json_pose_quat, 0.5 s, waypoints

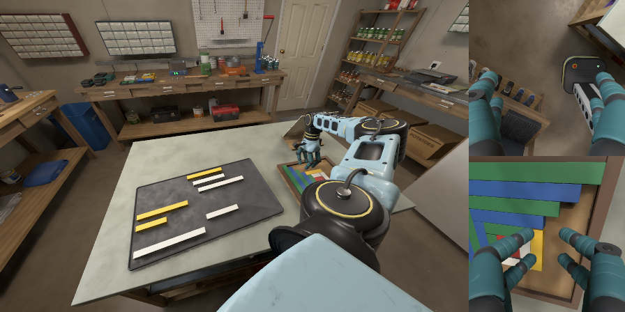R 216 -697 79, -19 12 -97, 84 -49 -22, 28, tips 19 -22 131, 19 22 132, -19 22 131, -19 -22 131. L 393 409 304, 0 0 -100, 0 -100 0, 112, tips 19 66 131, 19 -66 131, -19 -66 131, -19 66 131. Base. Head -47 42. Camera 108 -64 615, 50 -54 -67, -73 -68 0
{"right": {"position": [0.216, -0.697, 0.079], "rotation": [0.098, -0.862, -0.495, 0.054], "gripper": 0.028, "thumb": [0.019, -0.022, 0.131], "index": [0.019, 0.022, 0.132], "middle": [-0.019, 0.022, 0.131], "ring": [-0.019, -0.022, 0.131]}, "left": {"position": [0.393, 0.409, 0.304], "rotation": [0.001, -1.000, 0.000, 0.001], "gripper": 0.112, "thumb": [0.019, 0.066, 0.131], "index": [0.019, -0.066, 0.131], "middle": [-0.019, -0.066, 0.131], "ring": [-0.019, 0.066, 0.131]}, "base": [0.000, 0.000, 0.000], "head": [-0.825, 0.733]}

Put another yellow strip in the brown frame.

{"right": {"position": [0.216, -0.696, 0.080], "middle": [-0.019, 0.021, 0.131], "ring": [-0.019, -0.021, 0.131]}, "left": {"position": [0.393, 0.410, 0.304], "rotation": [-0.001, -1.000, 0.000, 0.000]}, "base": [0.012, 0.010, 0.233]}
